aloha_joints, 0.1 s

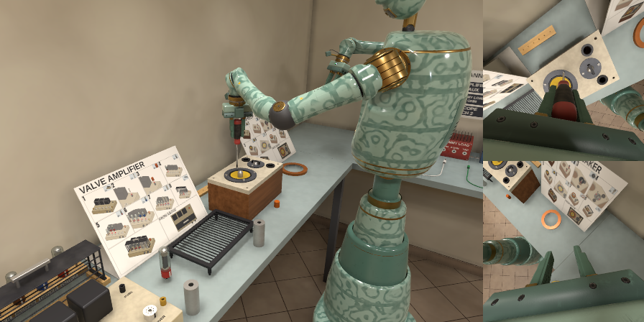R joints 53 86 -49 109 -101 85 -60, 405 -391 393, 24 38 -89, 83 -55 -1, 40. L joints 58 28 -44 76 103 -135 -144, 537 251 295, 0 0 -100, -70 -71 -1, 29. Torso joints 497. Base. Camera -181 1318 735, 50 -77 -40, -84 -55 0
[1.017, 0.493, -0.773, 1.323, 1.803, -2.354, -2.521, 0.26, 0.922, 1.500, -0.852, 1.909, -1.754, 1.481, -1.055, 0.36, 0.497, 0.000, 0.000, 0.000]

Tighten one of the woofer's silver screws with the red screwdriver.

[1.040, 0.514, -0.814, 1.324, 1.819, -2.315, -2.174, 0.00, 0.922, 1.499, -0.853, 1.907, -1.754, 1.481, -1.057, 0.36, 0.497, 0.000, 0.000, 0.000]
